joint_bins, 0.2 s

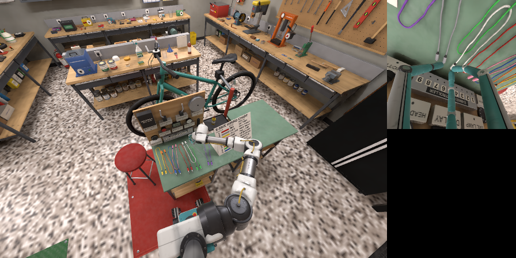R joints 72 50 -94 102 65 -56 -42, 632 -197 107, 32 20 -92, -21 97 14, 16, tips 0 -29 199, 6 4 200, -6 4 200. Torso joints 488. Base. Camera 12 -31 1167, 57 -17 -80, -30 -95 -1

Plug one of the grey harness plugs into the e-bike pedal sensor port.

121 124 126 107 130 152 94 23 128 128 128 128 128 128 128 128 128 128 128 128 128
